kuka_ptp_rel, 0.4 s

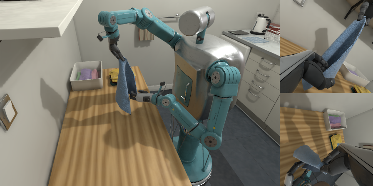R joints 136 2 -120 52 134 -115 105, 487 -79 392, -48 33 -82, 21 -86 -47, 0, tips 15 39 125, 22 50 126, 4 46 125. L joints 15 21 -44 130 3 -42 99, 416 -48 182, 16 -95 -26, -99 -17 1, 30, tips 15 -24 124, 21 -69 125, 4 -68 125. Torso joints 277. Base. Camera 613 806 772, -21 -80 -56, -97 25 0

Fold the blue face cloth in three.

L: GRIP(19.2)
L: SET_thumb({thumb_x 0.2, thumb_y -4.2, thumb_z 0.1})
L: SET_index({index_x 0.0, index_y 5.0, index_z 0.0})
L: SET_middle({middle_x 0.0, middle_y 6.0, middle_z -0.1})
